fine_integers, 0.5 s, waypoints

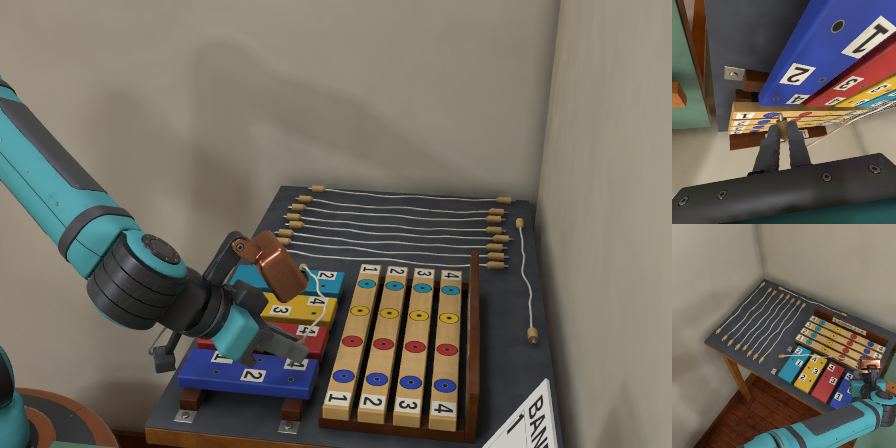R 415 -545 82, 78 -6 -62, 8 100 0, 13. Base. Camera 45 -1278 642, 46 78 -43, 86 -51 0
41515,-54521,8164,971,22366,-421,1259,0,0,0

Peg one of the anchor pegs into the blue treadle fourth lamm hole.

41561,-54586,7104,953,22361,-416,13,11,-5,0
